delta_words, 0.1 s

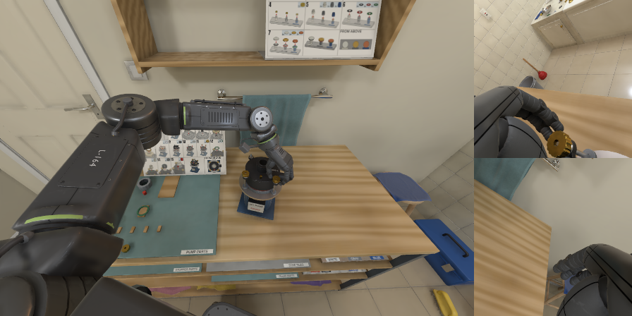R 477 234 146, 0 100 0, 31 0 95, 81, tips 13 -10 103, 18 89 104, 3 90 105, -11 90 102, -24 88 86. L 127 392 335, -2 100 1, -84 -2 55, 25, tips 13 -20 104, 20 -58 105, 5 -58 105, -8 -34 53, -18 -33 48. Base. Head 18 42. Camera 616, 0 67 74, 100 0 0

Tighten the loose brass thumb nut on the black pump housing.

R right 0 L up 1 near 1 ccw 33 tipright 1 open 1t500500500i500500500m500500500r500500501l500500502
